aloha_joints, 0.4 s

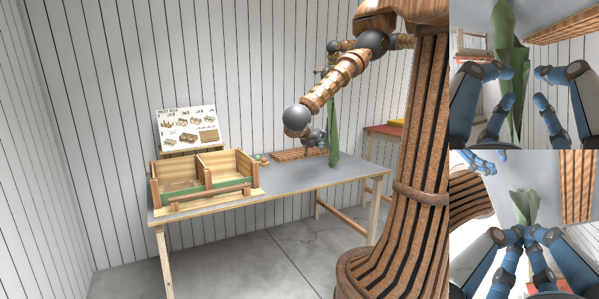R joints 25 96 -89 113 95 -88 146, 565 24 505, 1 0 -100, 53 -85 0, 2, tips 0 -11 181, 9 1 179, 2 11 184, -10 -3 184. L joints 99 59 -135 120 96 -18 -108, 500 163 232, 49 -76 -42, 44 64 -64, 50, tips 0 35 179, 35 0 179, 0 -35 179, -35 0 179. Torso joints 533. Base. Camera -776 1164 683, 91 -28 -30, -31 -95 -7
[1.736, 1.038, -2.358, 2.092, 1.670, -0.306, -1.879, 0.26, 0.000, 0.035, 0.179, 0.035, 0.000, 0.179, 0.000, -0.035, 0.179, -0.035, 0.000, 0.179, 0.431, 1.677, -1.562, 1.964, 1.664, -1.536, 2.544, 0.01, 0.000, -0.011, 0.181, 0.009, 0.001, 0.179, 0.002, 0.011, 0.184, -0.010, -0.003, 0.184, 0.533, 0.000, 0.000, 0.000]

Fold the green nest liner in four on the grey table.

[1.720, 1.074, -2.439, 2.152, 1.319, -0.162, -1.516, 0.26, 0.000, 0.035, 0.179, 0.035, 0.000, 0.178, 0.000, -0.035, 0.179, -0.035, 0.000, 0.179, 0.430, 1.687, -1.570, 1.963, 1.672, -1.529, 2.808, 0.00, 0.000, 0.027, 0.153, -0.037, 0.000, 0.140, 0.000, -0.046, 0.139, 0.047, 0.000, 0.139, 0.533, 0.000, 0.000, 0.000]
